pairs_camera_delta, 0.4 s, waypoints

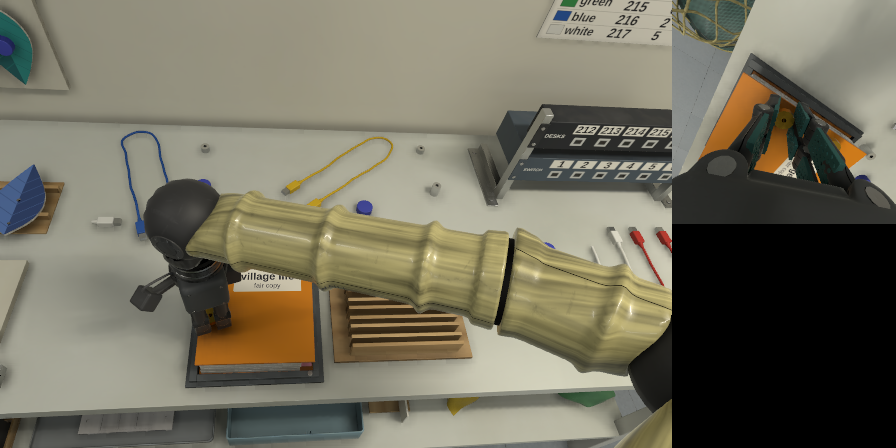R -186 132 684, -11 59 80, -37 -77 52, 21. Camera 1522, 11 -59 -80

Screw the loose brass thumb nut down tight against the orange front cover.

position x=+1 y=-1 z=-1 rotation rx=-5.3 ry=+28.5 rz=+38.4 grip=-20
